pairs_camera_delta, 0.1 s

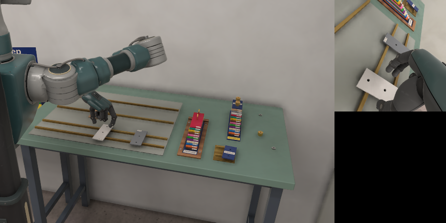R -255 42 1398, -4 88 47, 97 14 -18, 54, tips 15 12 125, 24 82 126, 6 81 126, -10 40 66, -21 39 59. Base. Camera 768, 4 -88 -48

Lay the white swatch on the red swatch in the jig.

position x=-1 y=+2 z=+1 rotation rx=+0.0 ry=+0.3 rz=-0.1 grip=+1 thumb thumb_x=+0 thumb_y=+0 thumb_z=+0 index index_x=+0 index_y=+0 index_z=+0 middle middle_x=+0 middle_y=+0 middle_z=+0 ring ring_x=+0 ring_y=+0 ring_z=-1 little little_x=+0 little_y=+0 little_z=+0 | base forward=+0 left=+0 turn_left=+0.0
